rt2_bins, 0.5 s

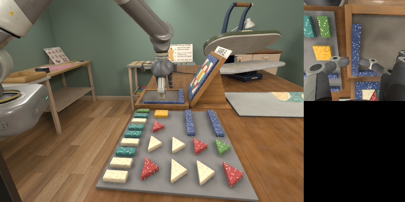R 641 133 57, 2 1 -100, 45 89 2, 24, tips 0 -25 158, 30 124 158, 0 22 160, -30 122 159. Base. Camera 365 -609 340, 26 89 -36, 95 -30 -4

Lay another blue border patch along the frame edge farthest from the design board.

0 86 93 131 128 128 70 215 128 128 128 128 128 128 128 128 128 128 128 128 128 128 128
